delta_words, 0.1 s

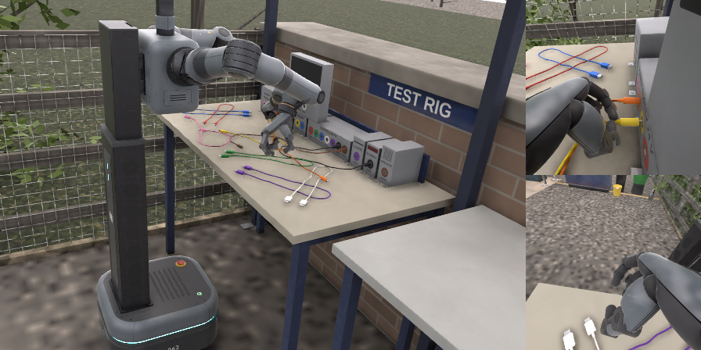R 91 577 1443, 25 88 -40, -95 14 -29, 18, tips 17 22 108, 26 70 109, 6 44 75, -13 40 67. L 112 694 2194, 35 86 36, 78 -6 -62, 0, tips 16 -38 106, 24 -51 108, 6 -44 70, -13 -40 62. Base. Camera 1568, 3 41 91, 100 -7 0

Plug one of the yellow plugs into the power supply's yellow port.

R open 1t500500501i500500500m500500500r500500500 L up 1 tipaway 0t502494498i500506497m500500497r500500497 B500500500
